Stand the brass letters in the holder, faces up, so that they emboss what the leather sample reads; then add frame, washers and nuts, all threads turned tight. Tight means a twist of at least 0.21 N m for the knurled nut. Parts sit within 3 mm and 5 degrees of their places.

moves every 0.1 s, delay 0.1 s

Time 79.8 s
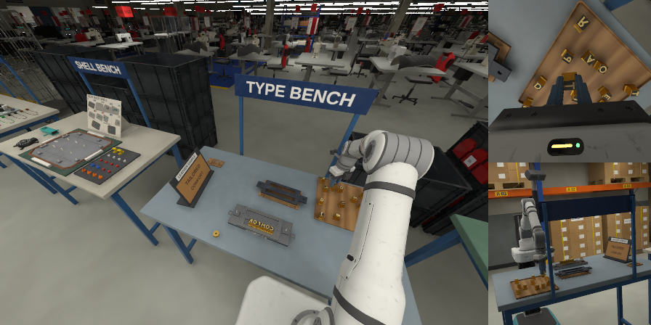C541 R614666392500600500594500534019e582557322 E523542

R439499477500487500500
R440499477500488500500
R440499478500488501500
R439500478499487501500
R439500478499487500500
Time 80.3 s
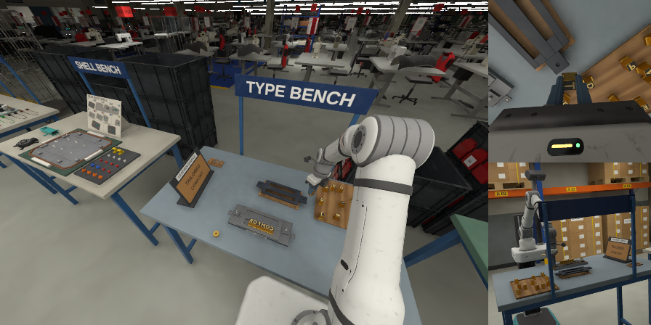C541 R582665381500600501583500555019e565543316 E523542

R439499478500488500500
R440499478500488501500
R440499478500487501500
R440499478500487500500
R439499478500488500500
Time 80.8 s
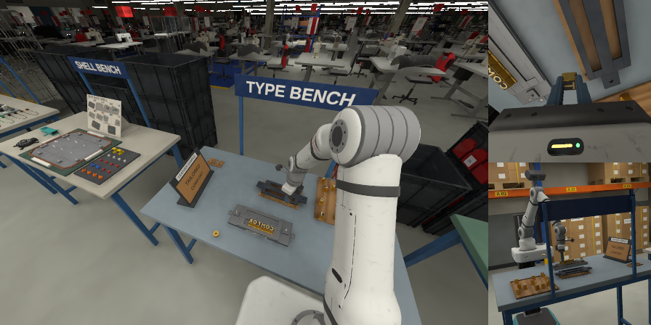C541 R550665369500600500568499573019e549536310 E523542

R439500478499488501500
R440500478499487501500
R440500478500487501500
R439499478500488500500
R442501479500488500500
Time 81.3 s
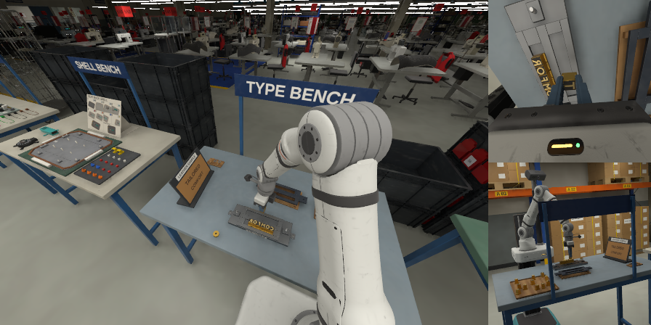C541 R518666358500600500550500587019e533532304 E523542

R455510483500490501500
R471519488500493501500
R488520494
R498516498
R502509499
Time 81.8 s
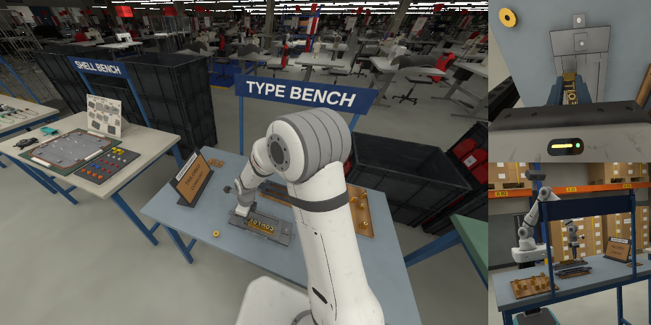C541 R501672351500600500538500592019e521535304 E523542

hold
hold
hold
R500504501
R500508501
R500507500
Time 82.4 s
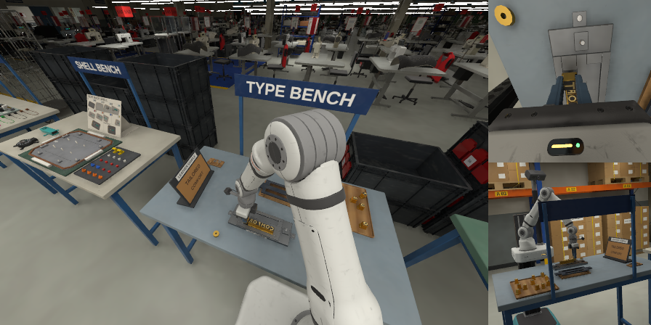C541 R501675351500600500539500592019e521537306 E523542

R501503499
R502502499
R501503500
R500504500
R500505500
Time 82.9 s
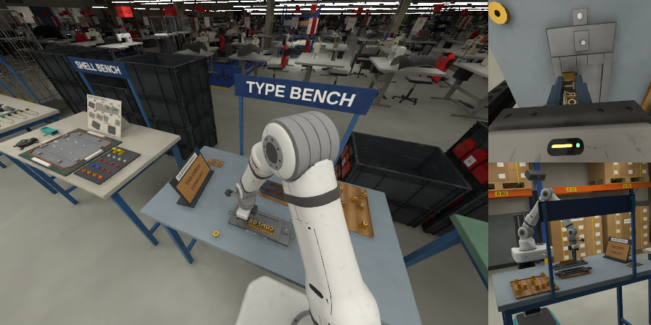C541 R502678351500600500539500592019e520538308 E523542

hold
R500501500
hold
hold
R500500500500500500513
hold
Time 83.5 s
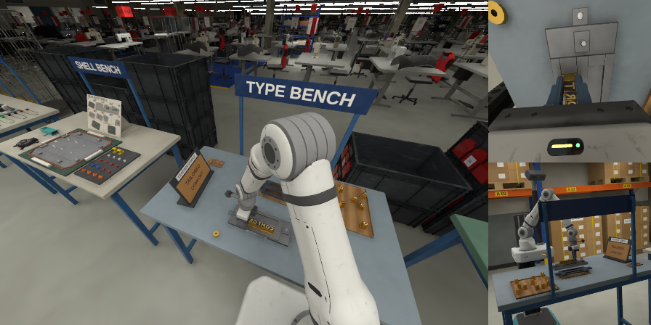C541 R502679351500600500539500592019e520539309 E523542

hold
hold
hold
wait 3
R500492500
R502483500
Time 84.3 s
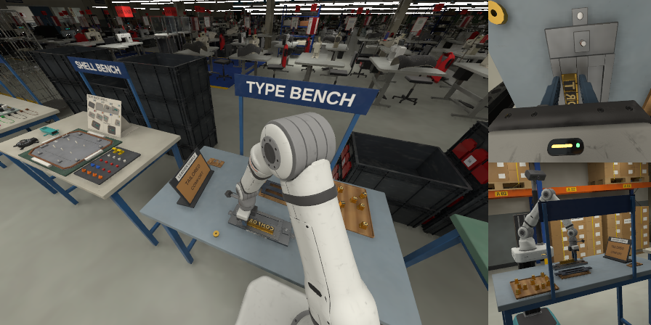C541 R502679351500600500539500592032e520539309 E523542

R515476503500502500500
R531476507500505500500
R547484512500508500500
R557494514500509500500
R561500515500510500500
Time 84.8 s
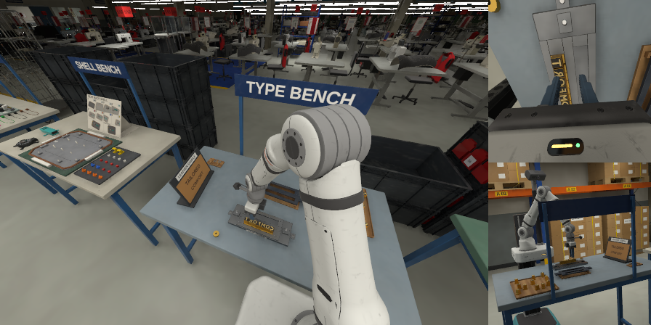C541 R513669354500600500545500590032e529533304 E523542

R562500515500510500500
R562500515500510499500
R562500515500510499500
R562501515500510499500
R563500515500510499500
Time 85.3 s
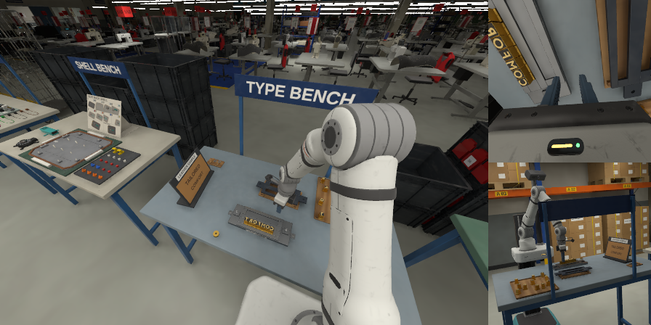C541 R546669361499600500560500580032e546534308 E523542

R563500515500510499500
R562500515500510500500
R562500515500510500500
R562500515500510499500
R562500515500510499500
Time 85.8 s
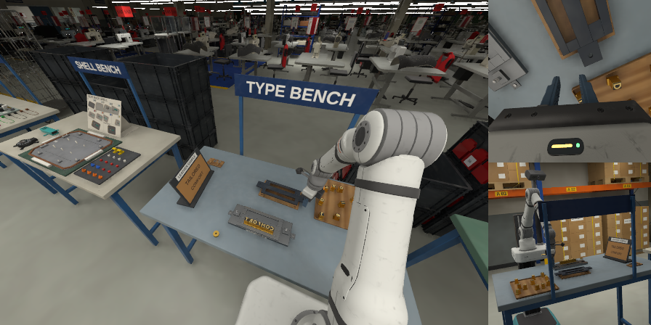C541 R579669369499600500574501568032e563539311 E523542

R561500515500510499500
R561500515500510499500
R562500515500510499500
R562500515500510500500
R562500515501510500500
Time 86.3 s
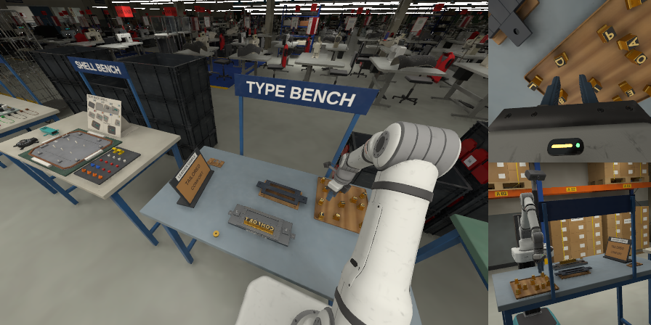C541 R611669376500600500585500553032e580548315 E523542

R561500515501510499500
R561500515500510499500
R561500515500510499500
R560501514500510500500
R552504512500508500500
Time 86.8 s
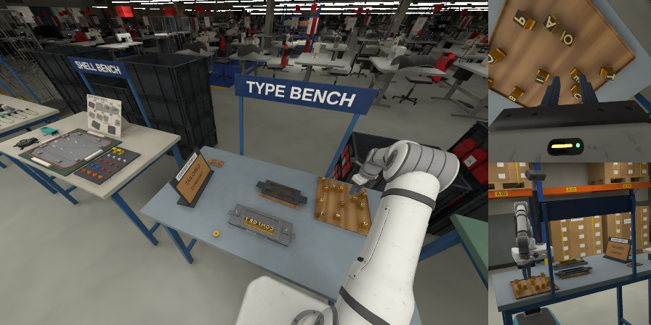C541 R644669384500600500593500537032e596564319 E523542

R541509510500506499500
R524512507501504499500
R510512503
R502507501
R500503500
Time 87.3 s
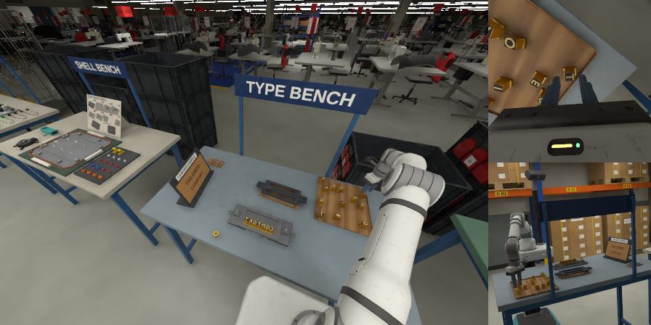C541 R662674388499600500596501527032e606581321 E523542

hold
hold
R499506500500501500500
R499512499
R499515499
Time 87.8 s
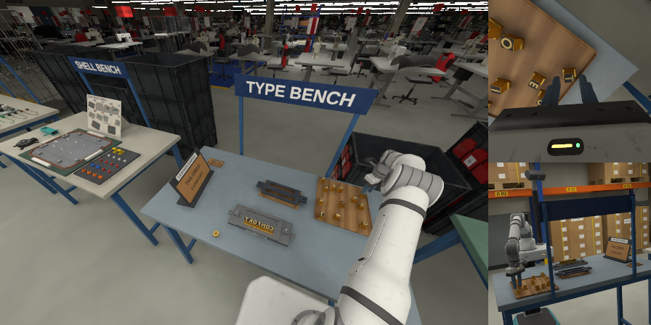C541 R662676388500600500596500527032e606582322 E523542

R500513499
R500509500
R500505500
hold
hold
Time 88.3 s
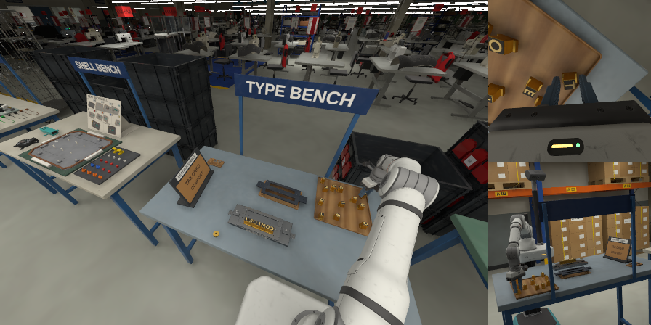C541 R662682387500600500596500526032e607585322 E523542

R500500500500500500468
hold
hold
hold
hold
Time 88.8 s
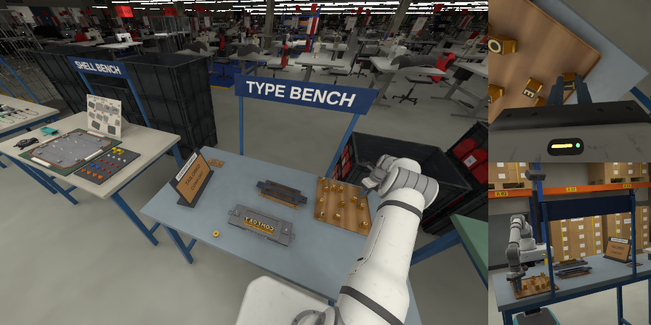C541 R662682387500600500596500526020e607585322 E523542

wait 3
R500491500
R499480499
R495463498
R487454496500498500500
R467465491500493500500
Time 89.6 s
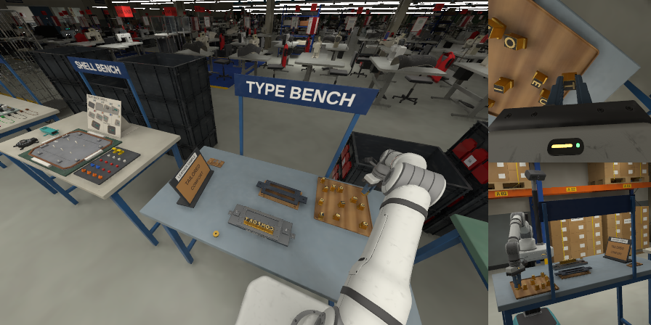C541 R659669387500600500596500527019e604576320 E523542

R447485484499489500500
R437497480499487500500
R436499480500487500500
R436500480500487500500
R436500480500487500500
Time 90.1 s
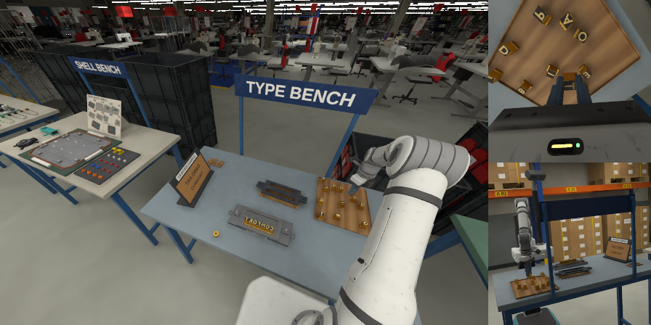C541 R632665379501600500589499546019e591556315 E523542

R436499481500487501500
R436499481499487501500
R436499480499487501500
R436500481500487500500
R437499481500487500500
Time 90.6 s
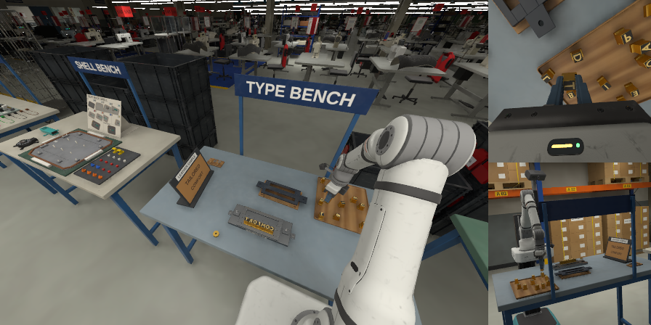C541 R598665369500600500576500565019e574541310 E523542

R437499481500487501500
R437500481500487501500
R437500481500487501500
R437499481499487500500
R437499481499487500500
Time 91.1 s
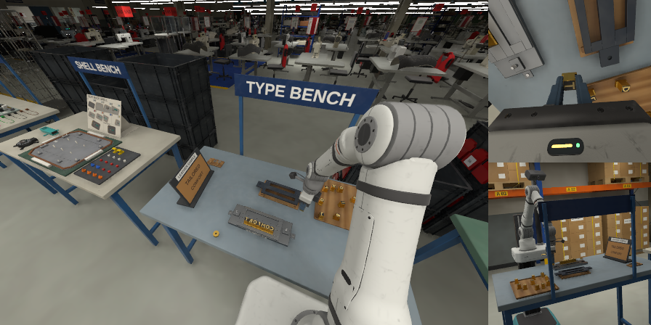C541 R565665359500600500558500582019e557533305 E523542

R436500481500487501500
R439502482500488501500
R456514485500491501500
R476526490500494501500
R492528496
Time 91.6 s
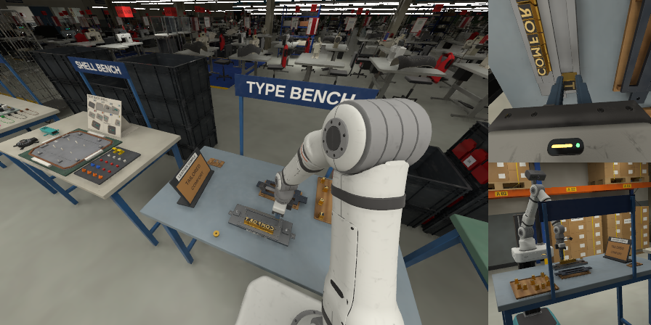C541 R537669351500600500540500592019e542530302 E523542

R500519499500499500500
R501509499
hold
hold
hold
R501501500
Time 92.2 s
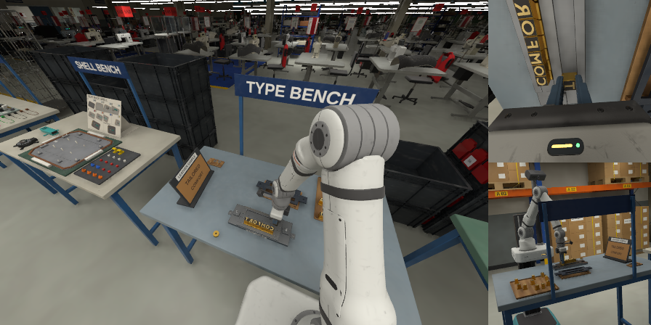C541 R536676350500600500539500592019e539534308 E523542

R501502500
R501504500
R501505499
R501505499
R502504499
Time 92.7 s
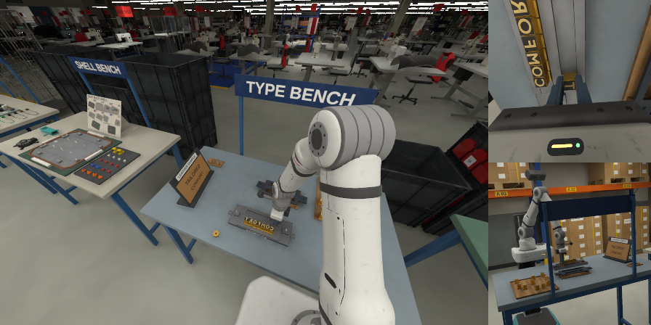C541 R536678350500600500539500592019e540535309 E523542

hold
hold
hold
R500500500500500500513
hold
hold
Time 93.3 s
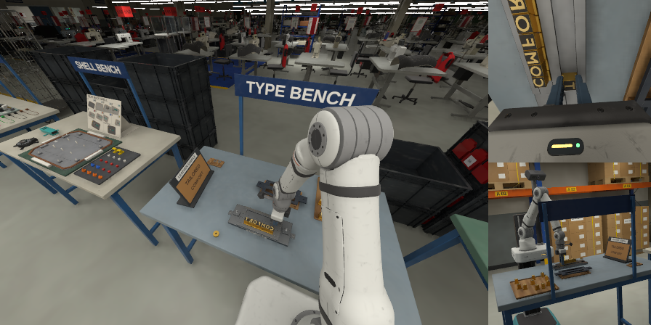C541 R537679350500600500539500592022e540536310 E523542

hold
hold
hold
R500492500
R502484501
R511477506
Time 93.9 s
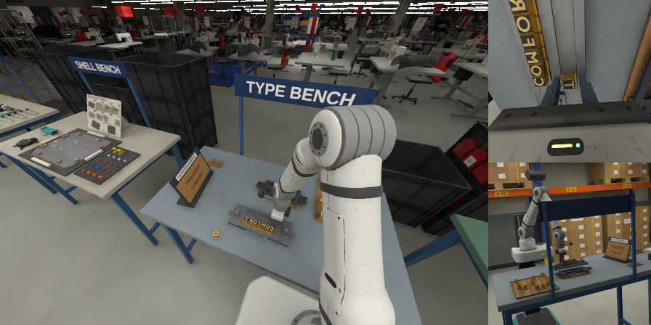C541 R537677350500600500539500592032e540535309 E523542

R523475513500501500500
R537483522499502500500
R547493528500502500500
R552500531500502500500
R553500531500502500500
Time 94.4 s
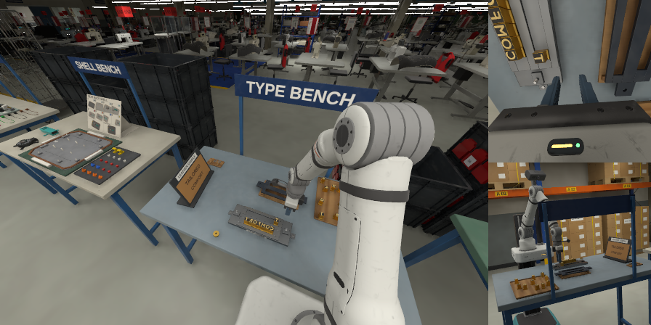C541 R554669359500600500541500591032e548533306 E523542

R553500530500502500500
R553500531
R553500531500502499500
R553500531
R552500530501502499500
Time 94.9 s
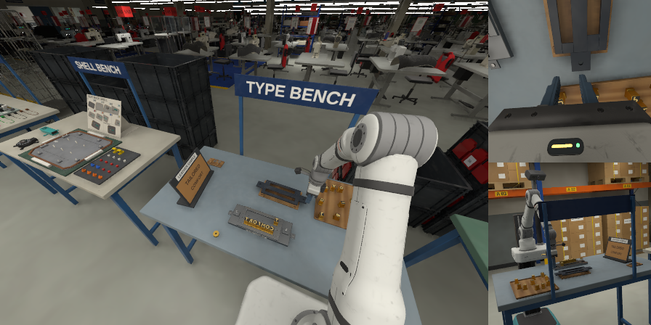C541 R582669375499600499544501590032e563541314 E523542

R552500531501502500500
R552500531500502500500
R552500531500502499500
R552500530500502499500
R550500529501502499500
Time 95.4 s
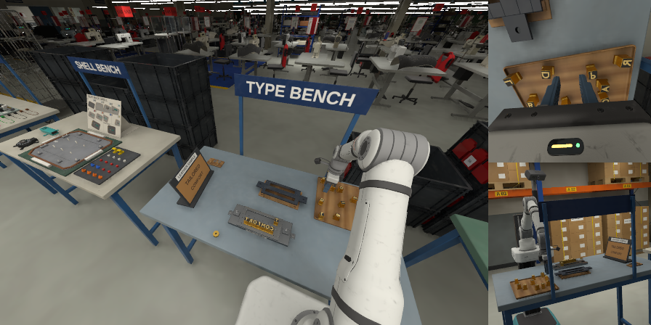C541 R610669391500600499547501588032e577554322 E523542

R543506525
R532511519501501500500
R518514510500501500500
R507512504
R501507501
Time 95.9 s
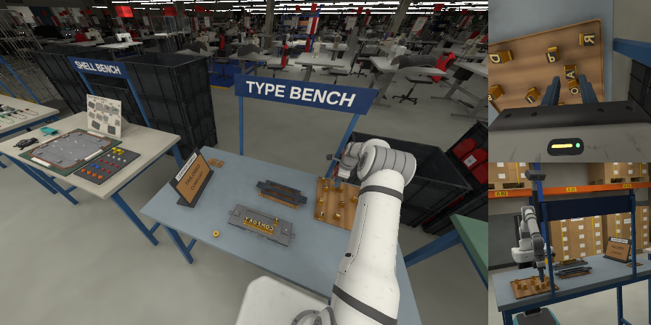C541 R627674401499600499549501587032e588571328 E523542

hold
hold
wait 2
R499505500
R499511500
R499514500
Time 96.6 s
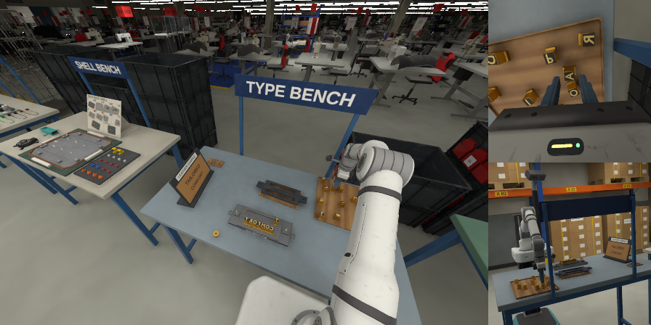C541 R627676401500600500549500587032e588572329 E523542

R500513500
R500509500
R500505500
hold
hold
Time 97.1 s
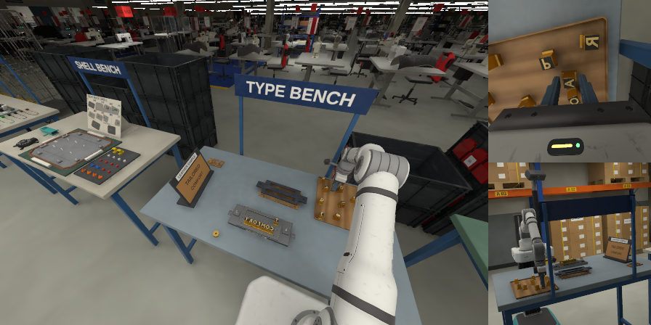C541 R627681401500600500549501587032e589576330 E523542

R500500500500500500468
hold
hold
hold
hold
hold
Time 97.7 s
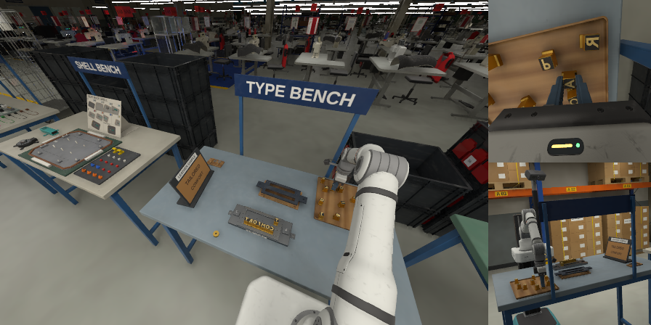C541 R627682401500600500549501587020e589576330 E523542

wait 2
R500491499
R499481499
R497465498501502500500
R491457495500507500500
R474466487500523500500
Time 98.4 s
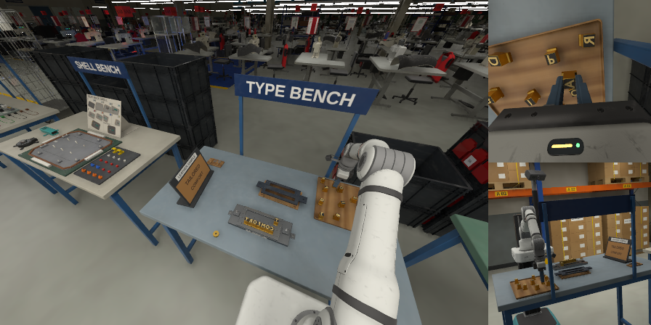C541 R626672400500600500551500586019e587571328 E523542

R455484477500540500500
R445496472500549500500
R444498470499550500500
R444500471499551501500
R444500471500551501500
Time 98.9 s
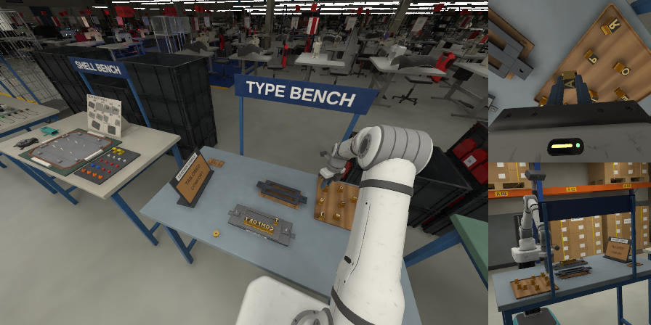C541 R602665388501600500596499528019e575551320 E523542

R444499471500551500500
R444499471500551500500
R444500471500551501500
R444500471500551501500
R444499471500551501500
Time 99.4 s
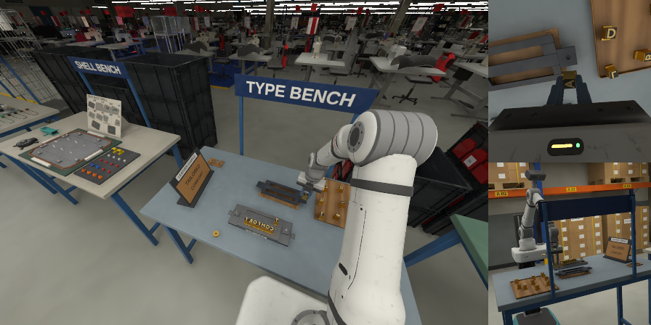C541 R569666372501600500574500433019e557537311 E523542

R444499471500551501500
R445499471500551501500
R445499472499551501500
R446500473499549501500
R451503475500545500500
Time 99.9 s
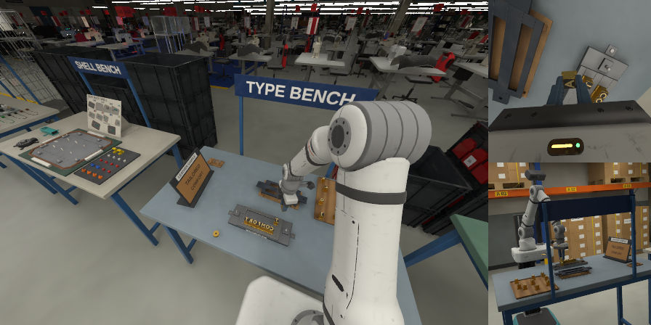C541 R542665359500600500501500400019e545532304 E523542

R468516481500532500500
R486527489500518501500
R498527496500508501500
R501518499
R501508499
